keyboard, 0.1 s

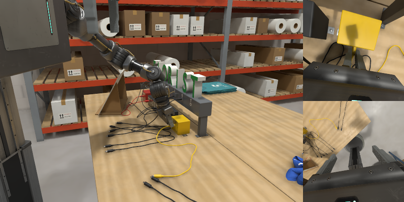R -105 -4 510, 0 100 0, -20 0 -98, 110. L 99 480 1043, 32 94 11, 32 0 -95, 11. Base. Camera 530, 0 32 95, 100 1 0

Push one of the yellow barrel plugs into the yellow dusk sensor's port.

L> a2 s1 x11
